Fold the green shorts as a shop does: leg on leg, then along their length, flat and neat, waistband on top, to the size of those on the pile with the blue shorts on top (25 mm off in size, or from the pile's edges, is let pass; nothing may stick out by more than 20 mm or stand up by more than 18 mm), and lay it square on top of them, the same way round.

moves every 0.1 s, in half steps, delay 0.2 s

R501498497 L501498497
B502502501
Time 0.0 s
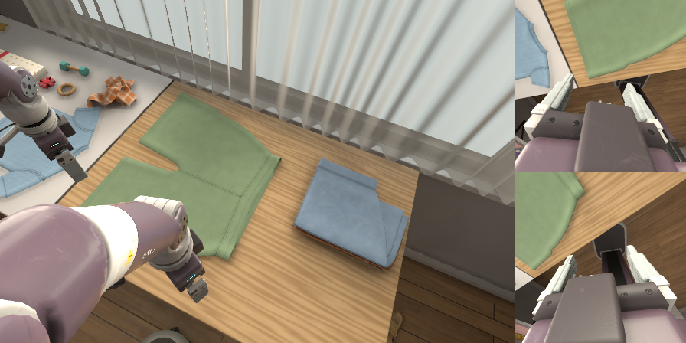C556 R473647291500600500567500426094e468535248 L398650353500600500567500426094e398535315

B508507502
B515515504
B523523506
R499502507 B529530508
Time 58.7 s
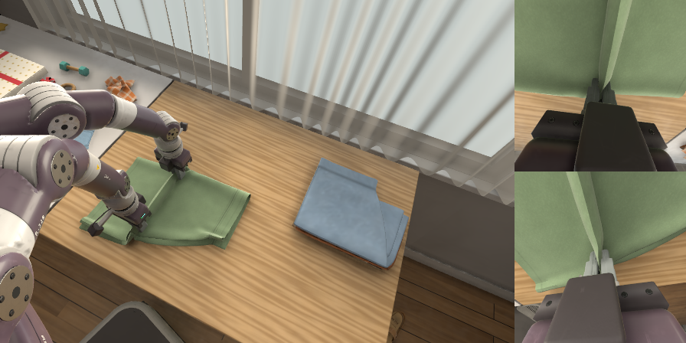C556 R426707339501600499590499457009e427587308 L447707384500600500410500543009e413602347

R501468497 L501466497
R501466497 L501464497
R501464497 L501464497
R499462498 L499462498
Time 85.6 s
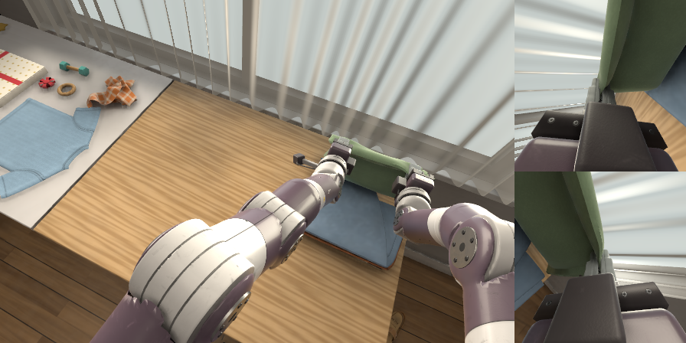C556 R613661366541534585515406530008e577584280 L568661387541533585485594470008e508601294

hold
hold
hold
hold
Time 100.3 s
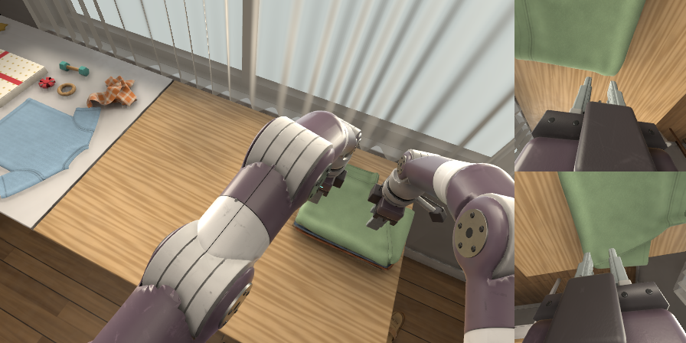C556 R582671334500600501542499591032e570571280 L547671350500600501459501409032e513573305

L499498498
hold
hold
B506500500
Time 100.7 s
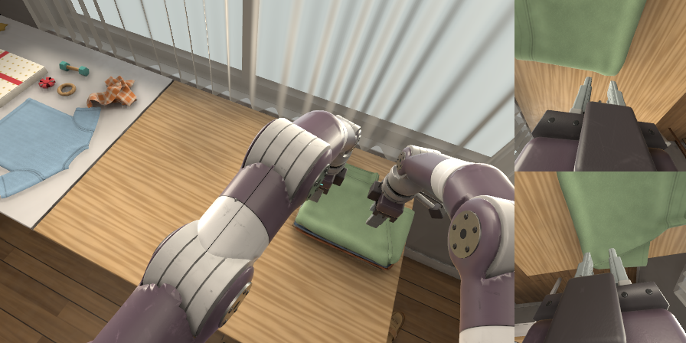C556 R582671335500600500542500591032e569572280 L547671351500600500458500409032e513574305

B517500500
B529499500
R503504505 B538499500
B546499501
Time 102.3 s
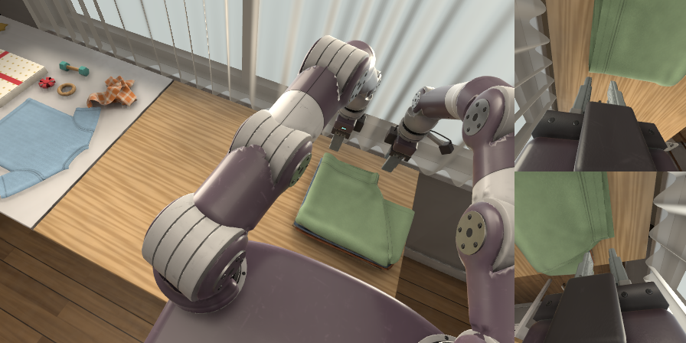C556 R601670376500600500542500591032e589571322 L566670393500600500459500409032e532573347

hold
hold
hold
hold
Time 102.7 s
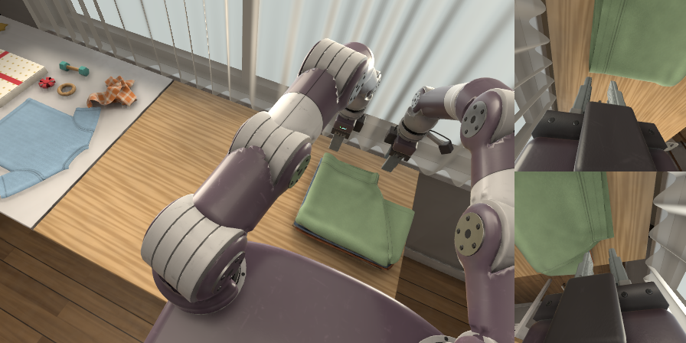C556 R602671377500600500542501591032e589573322 L566671393500600500459500409032e532575347

hold
R497502499500500500503 L499502498
R495506503 L499506498
R490510503500500500496 L499512498
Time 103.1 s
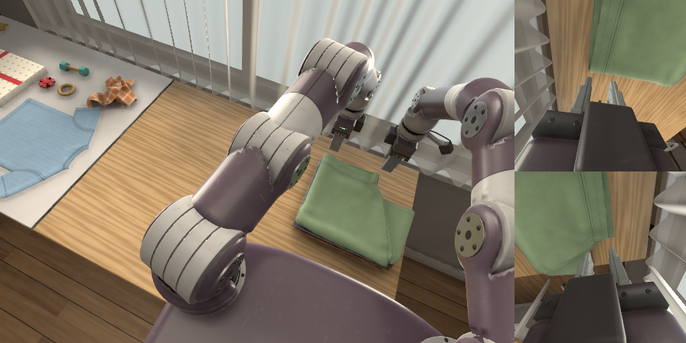C556 R602671377500600500542500591032e589572322 L566671393500600500459500409032e532574347

R488514504500500500493 L499514498500500500503
R488518504 L497518499
R488522504502500499497 L497522499500500500495
R489526505 L499524498
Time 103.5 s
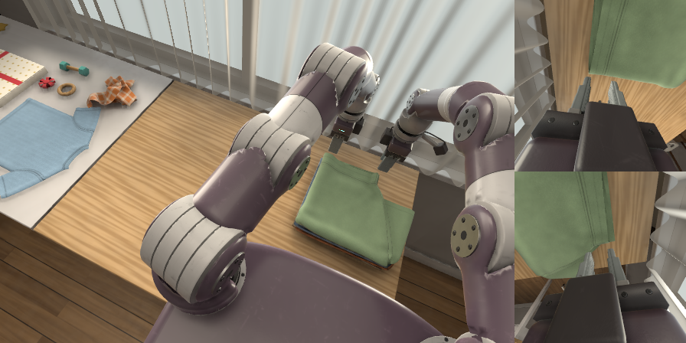C556 R600674378500600499542501591028e588575323 L566674393500600500459500409035e532576347

R491530505500500500497 L499526498
R492530502 L497526499
R494532501 L497528499
R497530499 L496528497
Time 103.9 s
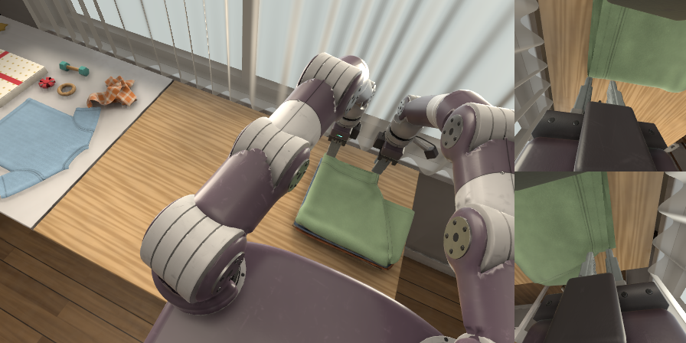C556 R598680379500600499542501591022e587581325 L566680394500600500459499409030e533581348

R501530497502500499495 L499526498502502499497
R503526496 L499524498502502499507
R504524494 L497524499
R506520495 L497522499
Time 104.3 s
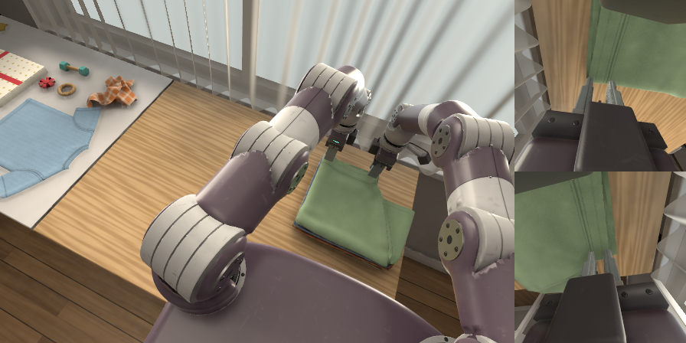C556 R597687380500600500542500591017e587587325 L566686394500600500458500409027e533587349

R508516494500500500497 L497518499
R508510494500500500507 L498514496
R506508495502500499497 L498512496500500500503
R504506496 L499508498
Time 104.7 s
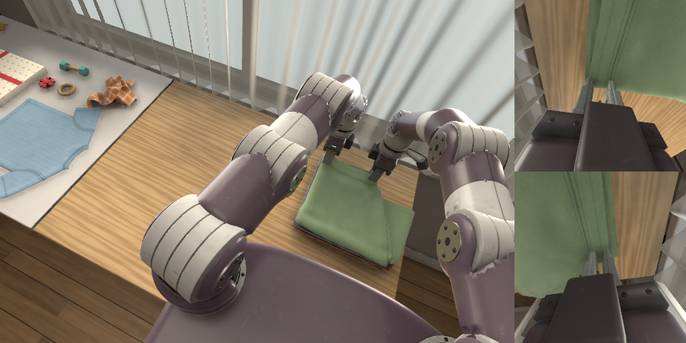C556 R599692379500600499542501591014e588591325 L566691394500600500458500409027e533591349

R502502495 L497504499500500500495
R502500495
R501498497 L498500496
hold
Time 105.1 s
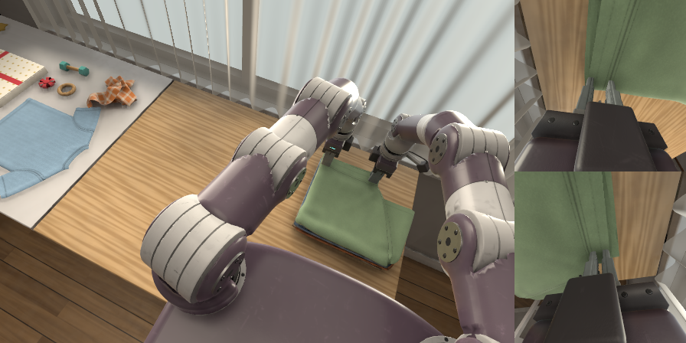C556 R600693378500600500542500591011e588592325 L565693394500600500458500409025e533594349

R499498498500502500505
hold
R499498498500500500496 L499498498502500499504
hold
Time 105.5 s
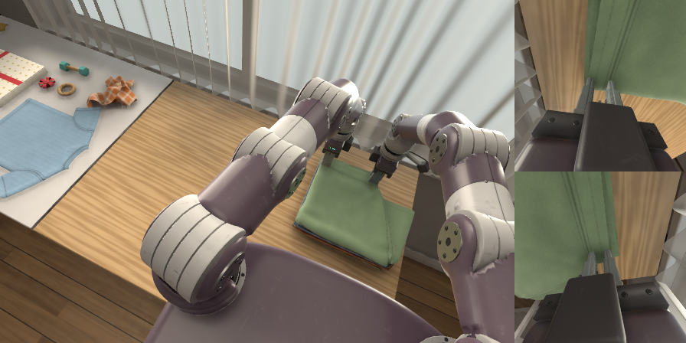C556 R600693378500600500542500591016e588592325 L565693394500600500458500409025e533594349

L499496498500500500496
hold
hold
L498500496
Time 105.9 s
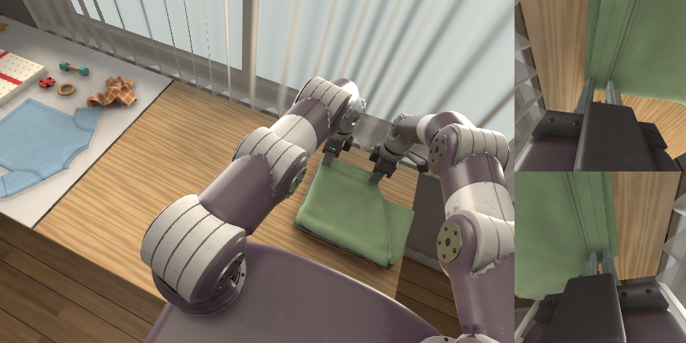C556 R600693378500600500542500591012e588593325 L566693394500600500458500409025e533594349

R498502496 L498504496
R498508496 L499510498
R499512498 L499512498500500500504
R499512498 L498512496
R500512496 L498512496500500500496
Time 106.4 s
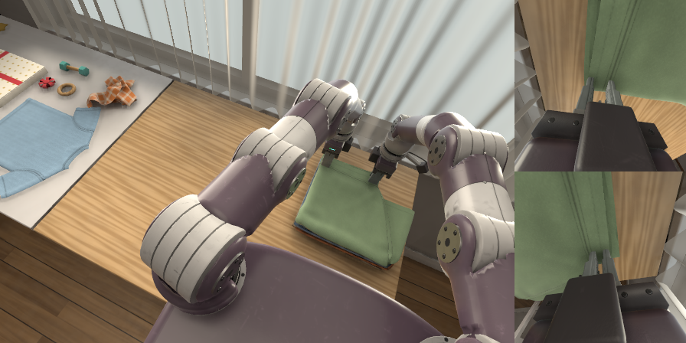C556 R600694378500600500542500591012e588594325 L566694394500600500458500409025e533595349

R501512497 L499514498
R499512498 L499512498
hold
R501512497 L497510499
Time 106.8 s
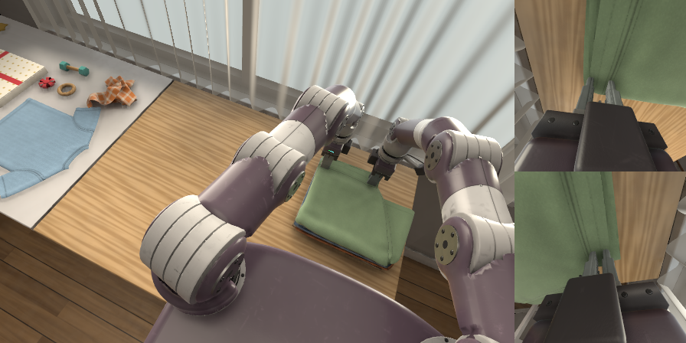C556 R600696378500600500542500591012e588596325 L566697394500600500458500409025e533599349

L497512499
R500512496 L499514498500500500504
hold
hold
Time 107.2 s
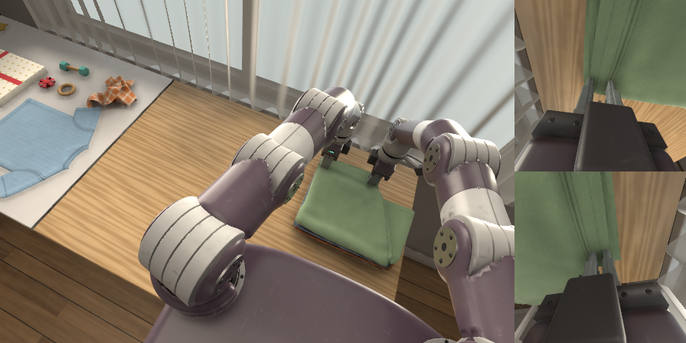C556 R600697378500600500542499591012e588598325 L566697394500600500458500409025e532600349

L496514497500500500497
hold
hold
hold
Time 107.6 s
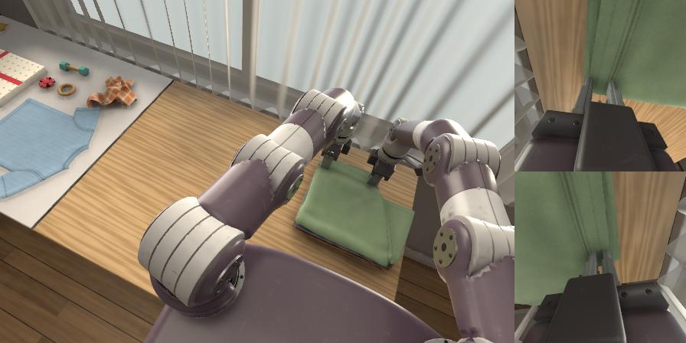C556 R600697378500600501542499591012e588598325 L566697394500600500458500409027e532600349

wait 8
R498514496
hold
R500512496
L498516496
hold
hold
L496514497
hold
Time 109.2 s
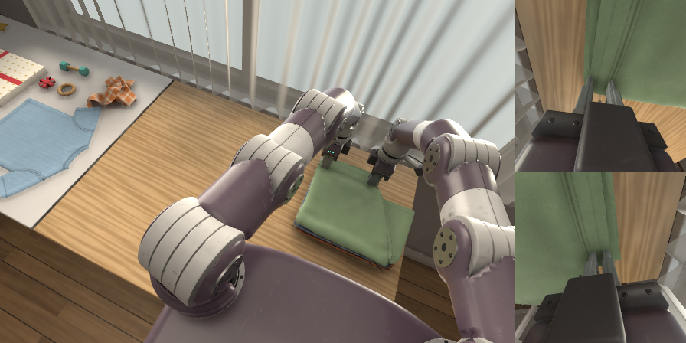C556 R600697379500600501542499591012e588598325 L566697394500600500458501409027e532600349

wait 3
R500514496
L498516496
hold
R498512496
L496514497
hold
R500514496
hold
R500512496 L498516496
hold
hold
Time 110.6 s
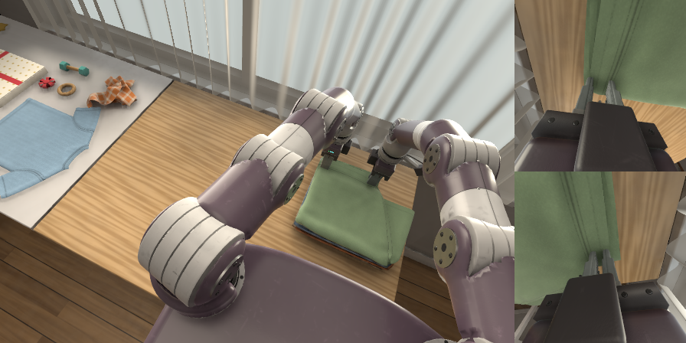C556 R600697379500600501542499591012e588598325 L566697394500600501458501409027e532600349

hold
L496514497
R498514496
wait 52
R500508496 L497510495
R500502496498500501505 L497502495
R499494494 L497494495
R498484492 L497486495
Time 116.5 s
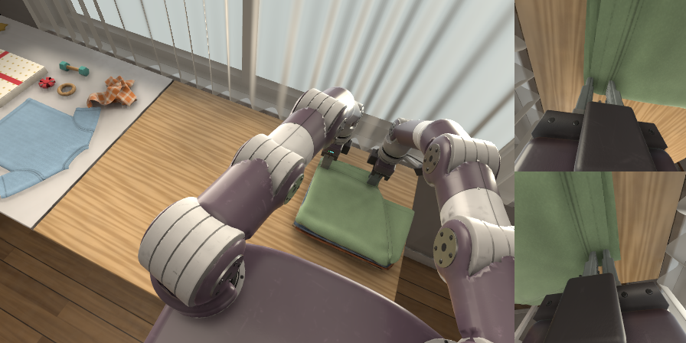C556 R600697379500600501542499591012e588597325 L566697394500600501458501409026e532599349

R499500498500500500497 L499500498
hold
hold
hold
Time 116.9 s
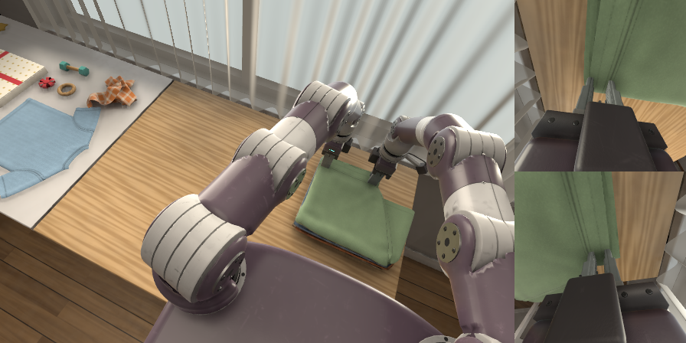C556 R600695379500600500542500591016e588595325 L566696394500600500458500409026e533597349

hold
R499494498 L498494496
R499488498 L498488496
R498480496500500500504 L498480496
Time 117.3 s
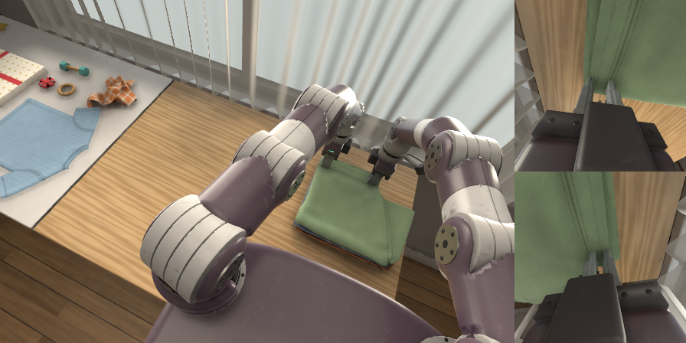C556 R600696379500600500542500591014e588596325 L566696394500600500458500409026e533598349

R499474494 L497474495
R497470490 L495470491
R497468486 L496468488
R497466481 L495466485
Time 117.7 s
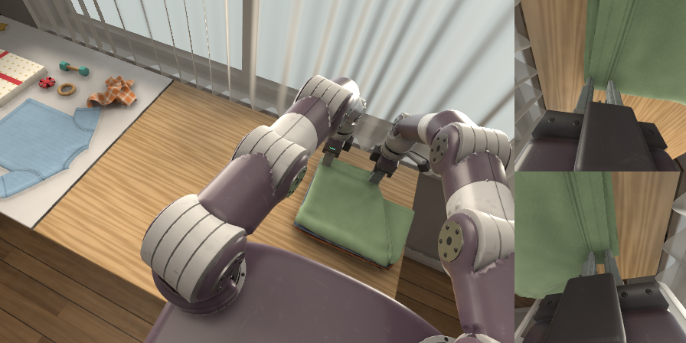C556 R600692378500600500542500591018e588592325 L565692394500600500458500409026e533593349

R498466479 L492466479
R496468470500500500504 L489466474
R495470462500500500503 L488468468
R494472456 L486472460
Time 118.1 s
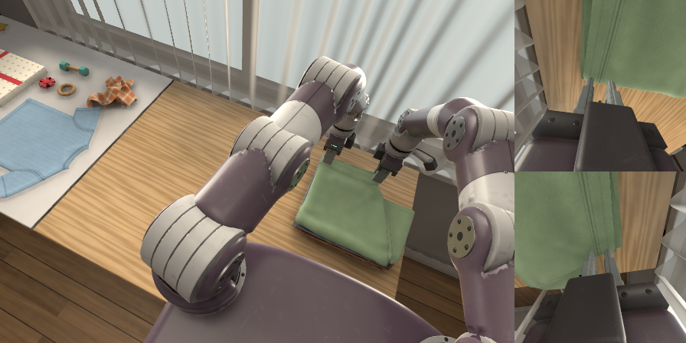C556 R600685374500600500542500591018e588582324 L564685390500600501458501409026e533583348

R494474452 L484476454
R493480445 L482480451
R493486441500500500503 L480484447
R493490437 L478490444
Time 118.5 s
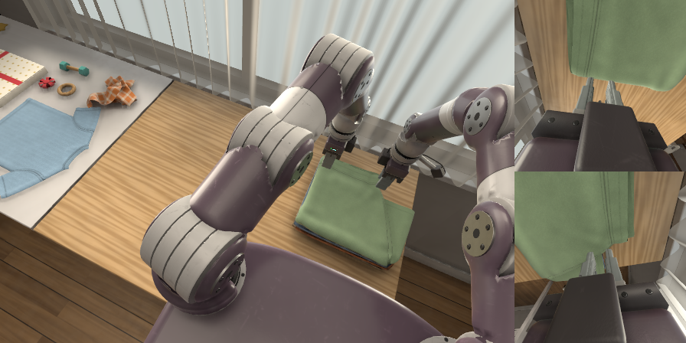C556 R598679365500600501542499591021e588570322 L561679382500600501458501409026e533572345

R492492435 L477494442
R493496437 L478496444
R492500439 L480500447
R493502445 L482502451
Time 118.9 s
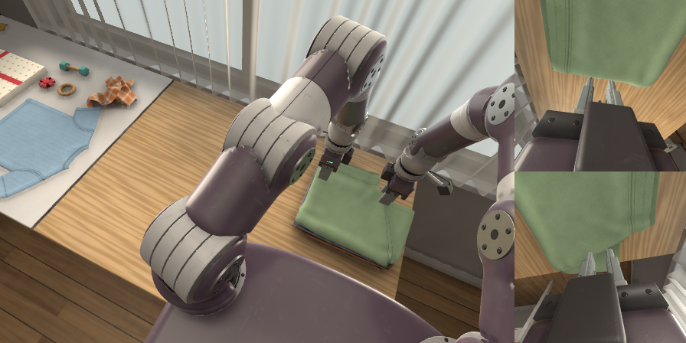C556 R597678352500600501542499591024e588561318 L557678370500600501458501409026e532563341

R494502454498500501505 L485502456
R496502462 L486502464
R496502470 L490502476
R497502481499500498497 L494500487
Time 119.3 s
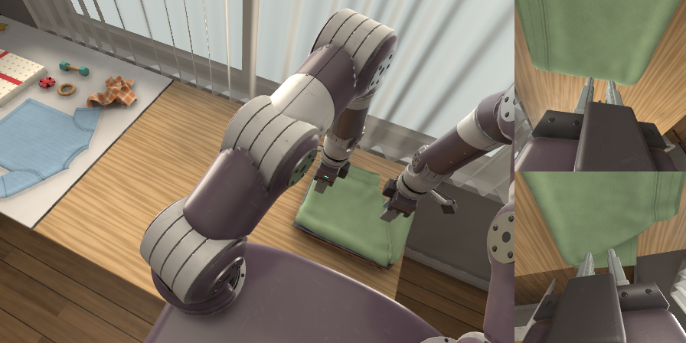C556 R596678341500600501542499591029e589557316 L553678360500600501458501409026e533559338

hold
hold
hold
hold
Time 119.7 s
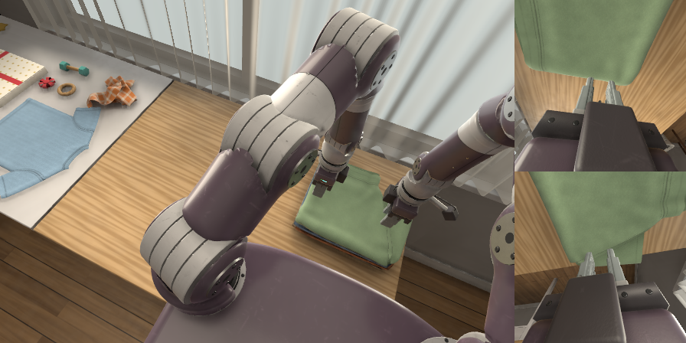C556 R595679338501600500542499591026e589556315 L552679358500600500458500409026e533558337

hold
R503498501 L508498503
R508498503500500500503 L516498510502500499503
R514498506 L526500516
R520498508501500502494 L533500521504500498493
R524500508 L542500526
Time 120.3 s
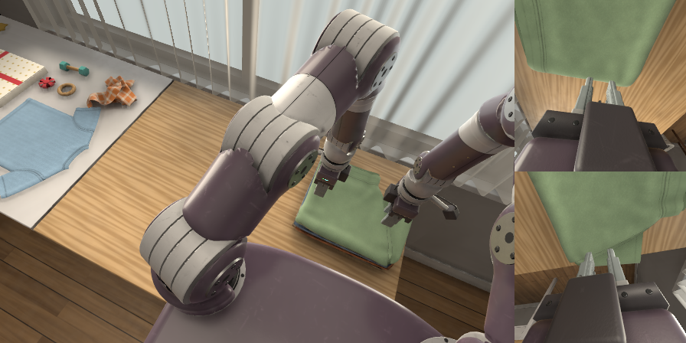C556 R596679338501600500542500591029e590556315 L554679359500600501458501409029e534558337

R527502509 L549502531504500498497
R529504512 L551504535505500497500
R532504515499500498497 L555506537505500497497
R530508514499500498507 L555510537505500497500
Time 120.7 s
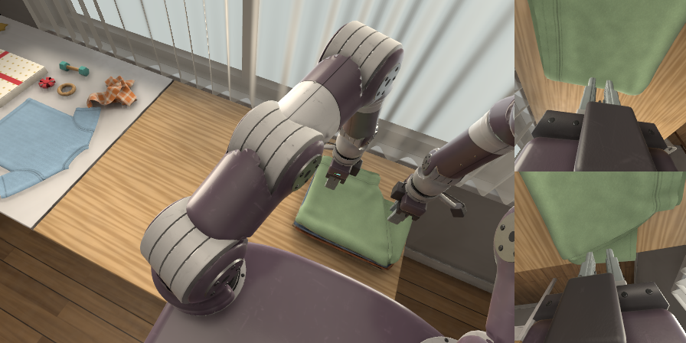C556 R601679340500600500542500591023e593558315 L563679365501600502458502409019e537563337

R530510514500500500500 L555514537504500496497
R529514512 L549516536504500496500
R524518512502500499497 L543518532507500496497
R521522510502500499507 L536522527507500496500
